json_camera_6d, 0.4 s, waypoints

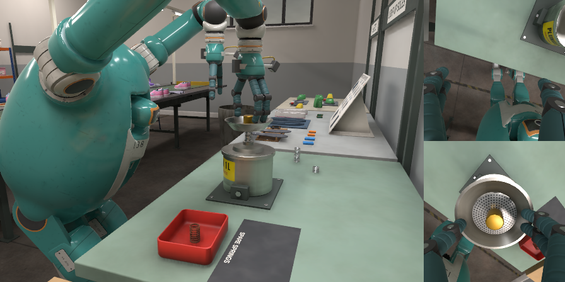R 91 -68 807, 0 97 24, 45 21 -87, 81, tips 0 -51 146, 12 47 147, -12 47 147. L 8 -153 1013, 0 97 24, -10 24 -96, 126, tips 0 75 146, 12 -74 146, -12 -74 146. Base. Camera 333, -1 -97 -24
{"right": {"position": [0.091, -0.068, 0.807], "rotation": [0.894, -0.109, 0.435, 0.449, 0.213, -0.868], "gripper": 0.081, "thumb": [0.000, -0.051, 0.146], "index": [0.012, 0.047, 0.147], "middle": [-0.012, 0.047, 0.147]}, "left": {"position": [0.008, -0.153, 1.013], "rotation": [0.995, 0.030, -0.100, -0.104, 0.243, -0.965], "gripper": 0.126, "thumb": [0.000, 0.075, 0.146], "index": [0.012, -0.074, 0.146], "middle": [-0.012, -0.074, 0.146]}, "base": [0.000, 0.000, 0.000]}

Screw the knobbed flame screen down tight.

{"right": {"position": [0.079, -0.107, 0.777], "rotation": [0.894, -0.110, 0.435, 0.449, 0.213, -0.868], "gripper": 0.052, "thumb": [0.000, -0.038, 0.145], "index": [0.012, 0.037, 0.146], "middle": [-0.012, 0.038, 0.146]}, "left": {"position": [0.008, -0.154, 1.013], "rotation": [0.995, 0.029, -0.100, -0.104, 0.243, -0.965], "gripper": 0.126, "thumb": [0.000, 0.075, 0.146], "index": [0.012, -0.074, 0.146], "middle": [-0.012, -0.073, 0.146]}, "base": [0.000, 0.000, 0.000]}
